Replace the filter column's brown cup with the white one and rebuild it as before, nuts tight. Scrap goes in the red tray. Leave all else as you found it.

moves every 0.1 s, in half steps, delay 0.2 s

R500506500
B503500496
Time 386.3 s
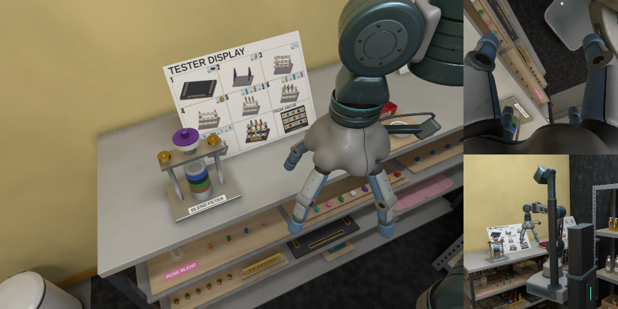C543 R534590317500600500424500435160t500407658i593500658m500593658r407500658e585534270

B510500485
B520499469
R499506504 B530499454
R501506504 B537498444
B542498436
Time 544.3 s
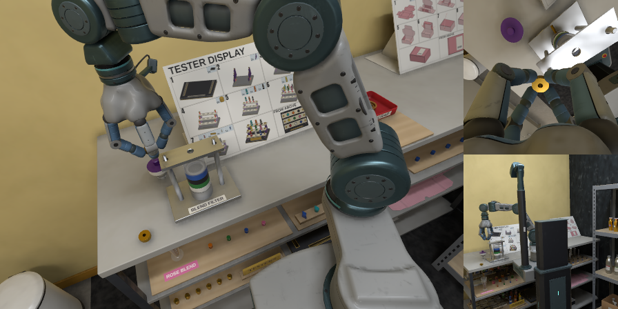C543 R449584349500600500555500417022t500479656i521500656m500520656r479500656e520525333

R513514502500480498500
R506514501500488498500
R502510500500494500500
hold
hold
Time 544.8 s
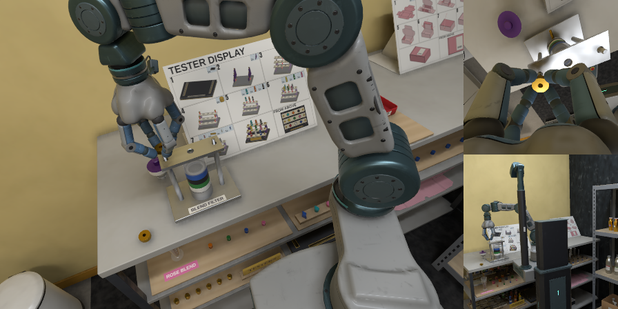C543 R453586349500600500569500427022t500479656i521500656m500520656r479500656e523525333

hold
hold
R500506500
R500512500
R500514500
R500514500
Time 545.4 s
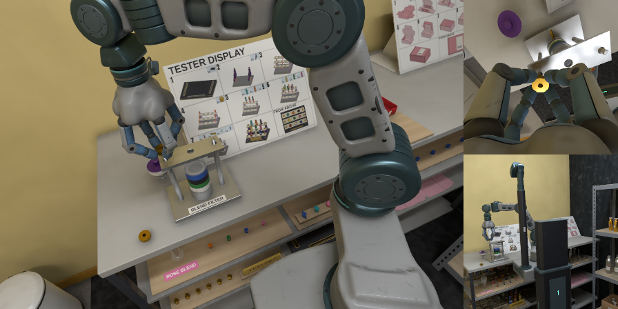C543 R453587349500600500569500427022t500479656i521500656m500520656r479500656e523525333

R500512500
R500512500
R502514500
R502512500
R502510500
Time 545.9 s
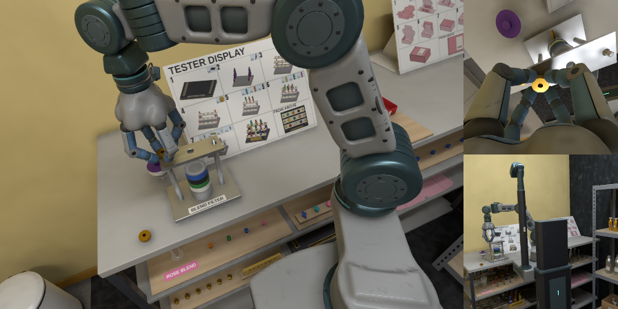C543 R453590349500600500569500427022t500479656i521500656m500520656r479500656e523525333

hold
Rt500506497i492499497
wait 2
R502504500500524500500
R502504500500552500500
R502502500500580500500
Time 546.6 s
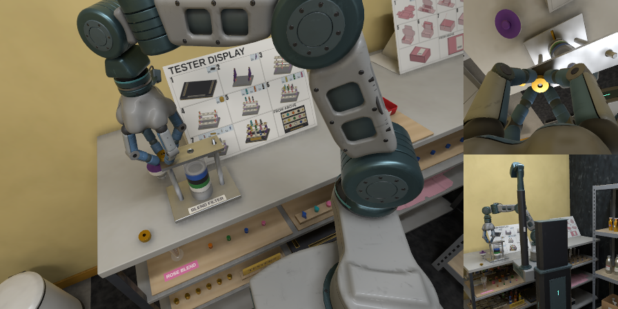C543 R453591349500600500567500426022t500478656i520500656m500520656r479500656e523525332

R502502502500602500500
R502502502500612500500
R502502502500614498500
R502502502500614498500
R502502502500614500500
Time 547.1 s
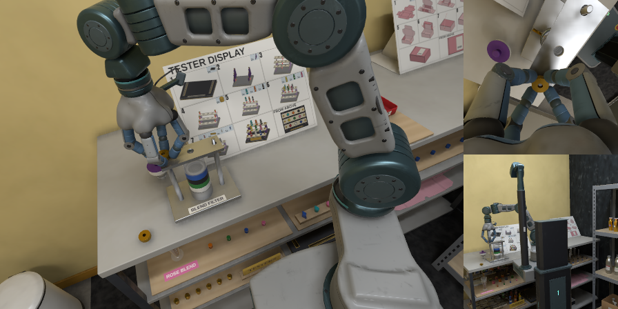C543 R453591349499600500491500400022t500479656i520500656m500520656r479500656e523524332

R504502501500614500500
R504502501500616500500
R504502501500616500500
R504502501500614500500e502508502
R504502501498614500500
